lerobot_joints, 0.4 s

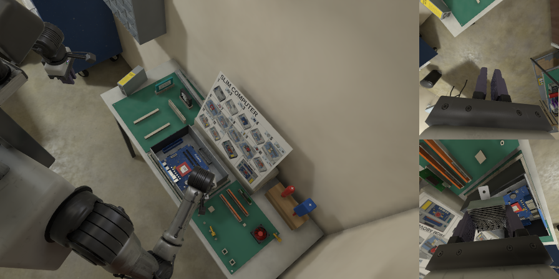R joints -8 15 5 119 14 -98 -36, 372 -328 164, 22 -2 -98, -61 78 -15, 57. L joints 119 52 -125 131 -84 70 6, 390 231 434, 0 0 -100, -91 -41 0, 12. Torso joints 577. Base. Camera 48 -431 1254, 42 15 -90, 48 -88 8
{"right_j1.pos": -8.3, "right_j2.pos": 14.6, "right_j3.pos": 5.0, "right_j4.pos": 118.6, "right_j5.pos": 14.5, "right_j6.pos": -98.0, "right_j7.pos": -36.0, "right_grip.pos": 61, "left_j1.pos": 119.1, "left_j2.pos": 52.1, "left_j3.pos": -125.4, "left_j4.pos": 131.0, "left_j5.pos": -83.8, "left_j6.pos": 69.9, "left_j7.pos": 6.4, "left_grip.pos": 13, "t1.pos": 576.6, "forward.pos": 0.0, "left.pos": 0.0, "turn_left.pos": 0.0}

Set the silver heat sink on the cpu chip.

{"right_j1.pos": 2.1, "right_j2.pos": 12.2, "right_j3.pos": -10.5, "right_j4.pos": 105.2, "right_j5.pos": 12.1, "right_j6.pos": -99.6, "right_j7.pos": -44.2, "right_grip.pos": 53, "left_j1.pos": 119.1, "left_j2.pos": 52.1, "left_j3.pos": -125.3, "left_j4.pos": 130.9, "left_j5.pos": -83.8, "left_j6.pos": 69.9, "left_j7.pos": 6.4, "left_grip.pos": 13, "t1.pos": 576.8, "forward.pos": 0.1, "left.pos": 0.0, "turn_left.pos": 0.0}
